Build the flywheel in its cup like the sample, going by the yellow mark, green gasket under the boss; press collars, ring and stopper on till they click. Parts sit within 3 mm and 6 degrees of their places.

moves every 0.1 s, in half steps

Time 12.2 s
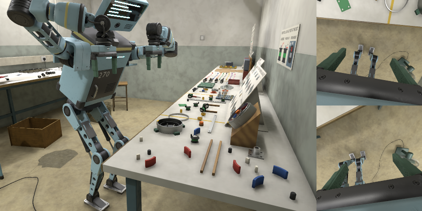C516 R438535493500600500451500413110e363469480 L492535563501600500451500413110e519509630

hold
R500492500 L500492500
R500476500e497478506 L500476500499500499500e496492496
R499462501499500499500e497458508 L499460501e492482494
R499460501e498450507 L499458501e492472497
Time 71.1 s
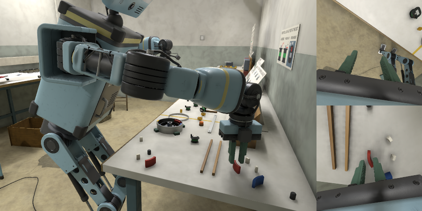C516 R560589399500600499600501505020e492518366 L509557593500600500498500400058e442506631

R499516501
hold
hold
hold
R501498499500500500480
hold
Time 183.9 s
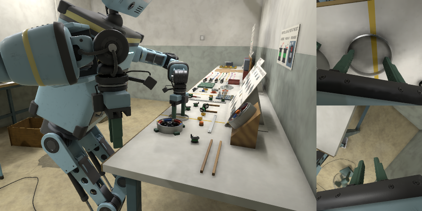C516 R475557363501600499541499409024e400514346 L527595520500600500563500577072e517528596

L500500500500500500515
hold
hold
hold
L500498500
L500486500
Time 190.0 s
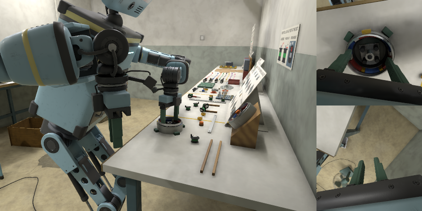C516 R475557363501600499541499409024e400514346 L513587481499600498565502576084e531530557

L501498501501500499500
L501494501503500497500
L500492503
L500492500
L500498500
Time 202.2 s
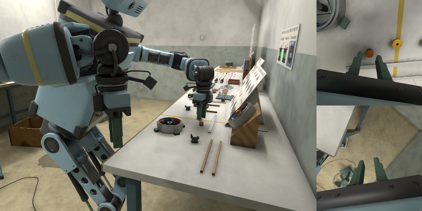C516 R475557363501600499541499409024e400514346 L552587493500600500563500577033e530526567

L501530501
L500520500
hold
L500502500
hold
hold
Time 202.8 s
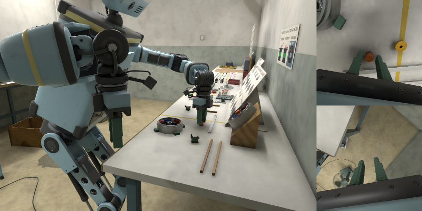C516 R475557363501600499541499409024e400514346 L552592493500600500563500577033e530529566

L500500500500500500467
hold
hold
hold
L500492500
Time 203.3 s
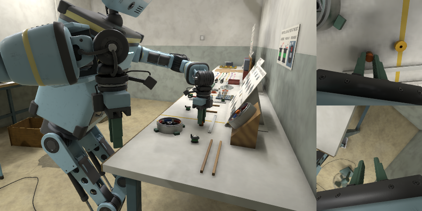C516 R475557363501600499541499409024e400514346 L552592493500600500563500577018e530529566

L500480500
L500464500
L499452499
L488446495e506468503
L464442490
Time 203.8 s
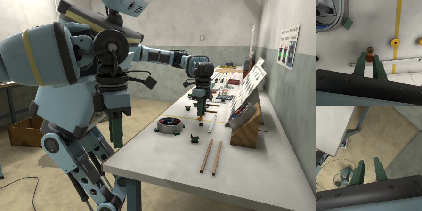C516 R475557363501600499541499409024e400514346 L550581492500600500563500577018e531523567

L437452481
L414470473500502500500
L400488469
L397498469499502501500
L401510471
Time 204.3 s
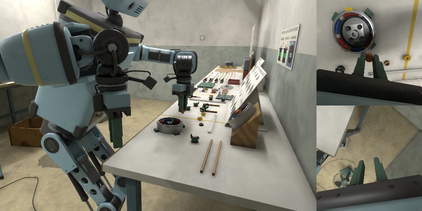C516 R475557363501600499541499409024e400514346 L525575485501600499564500576018e532522563

L408524473e503518459
L430532479501502501500
L464534490
L489526497
L500514500
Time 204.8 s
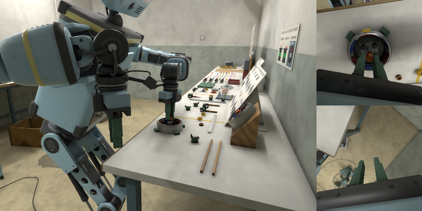C516 R475557363501600499541499409024e400514346 L513583481500600500565500576018e532527556

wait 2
L500500500
hold
L500504500
L500508500
L500510500
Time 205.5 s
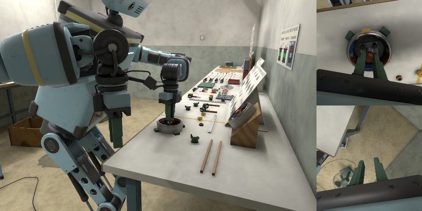C516 R475557363501600499541499409024e400514346 L513584481500600500565500576018e532528556

L500512500
L499514501
L499514501499500501500
L500510500
L501508501
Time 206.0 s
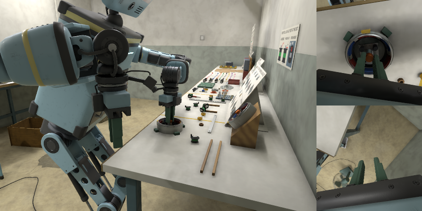C516 R475557363501600499541499409024e400514346 L513587481500600499565501576018e532529557

hold
hold
L500502500
L500498500
hold
hold
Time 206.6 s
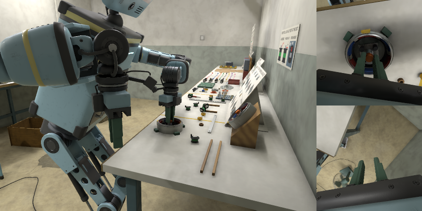C516 R475557363501600499541499409024e400514346 L513587481500600499565501576018e532529557

L500498500499500499515
hold
hold
hold
L500498500
L500490500
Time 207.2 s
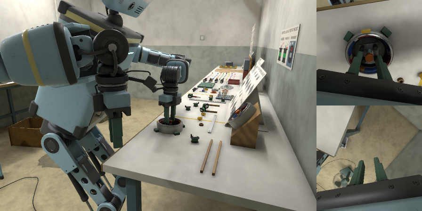C516 R475557363501600499541499409024e400514346 L513586481500600499565501576033e532529557

L501476501
L502460509
L505448517
L511438536
L517434552
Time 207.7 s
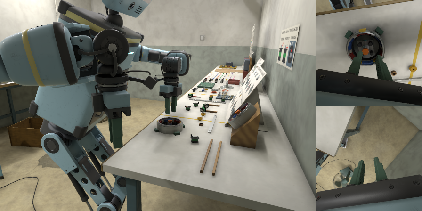C516 R475557363501600500541499409024e400514346 L515575485501600499565501576033e532523561

L517440557
L516448553
L512462540e491470543
L509476525
L504490510
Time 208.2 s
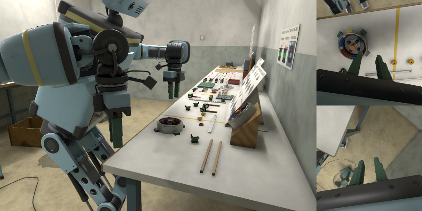C516 R475557363501600499541499409024e400514346 L518562498500600499565501576033e530515575

hold
L500500500
hold
hold
hold
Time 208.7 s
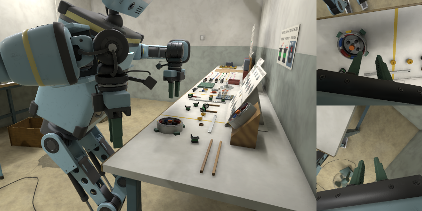C516 R475557363501600499541499409024e400514346 L518562498500600499565501576033e530514575

hold
hold
hold
hold
hold
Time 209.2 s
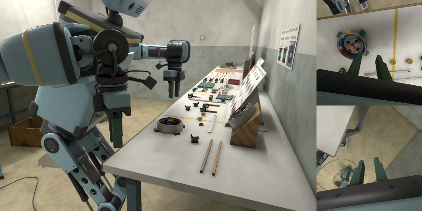C516 R475557363501600499541499409024e400514346 L518562498500600499565501576033e530514575

done
